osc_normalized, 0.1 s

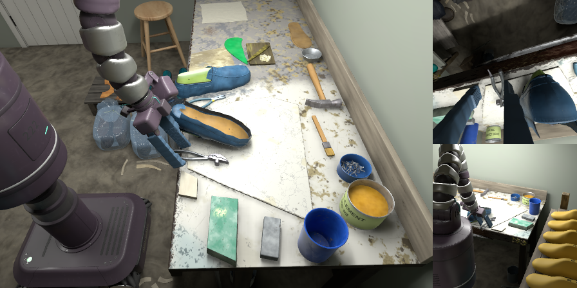R 515 45 37, 44 -6 -89, 12 99 0, 62. Camera 630 -507 681, -2 65 -76, 100 -1 -3

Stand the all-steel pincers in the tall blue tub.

[0.002, -0.005, 0.005, -0.002, 0.003, 0.000, 0.61]
